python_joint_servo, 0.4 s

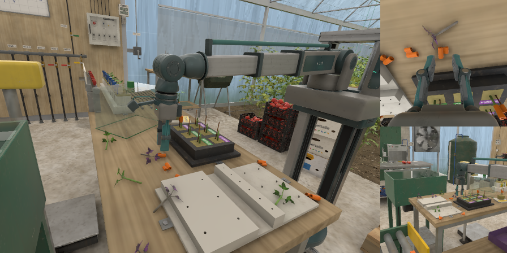R joints -2 87 191 189 0 -84 8, 899 27 906, 5 -1 -100, -11 -99 0, 33. Torso joints 695. Camera 1099 542 1174, -46 -81 -35, -88 47 7
arm.servo_j([-0.033, 1.510, 0.191, 0.189, -0.008, -1.464, 0.142])
arm.gripper.move(0.033)
torso.move(0.695)

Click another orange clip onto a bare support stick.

arm.servo_j([-0.033, 1.477, 0.193, 0.191, 0.001, -1.428, 0.132])
